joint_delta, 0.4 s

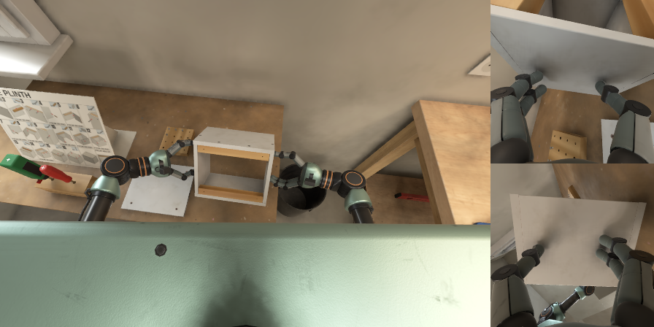R joints -15 14 93 99 -70 112, 393 -100 143, 30 94 -15, -54 4 -84, 82, tips 0 -52 146, 12 48 147, -12 45 146. L joints -15 27 99 93 -62 -46, 426 175 144, 37 -84 -39, -70 2 -71, 77, tips 0 44 145, 12 -51 146, -12 -48 147. Torso joints 794. Base. Camera 114 1 773, 42 0 -91, 1 -100 0

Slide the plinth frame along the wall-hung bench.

R564483460446468670502t500500500i500500500m500503502 L592444469373386680506t500507500i500500501m500500500 B500500500
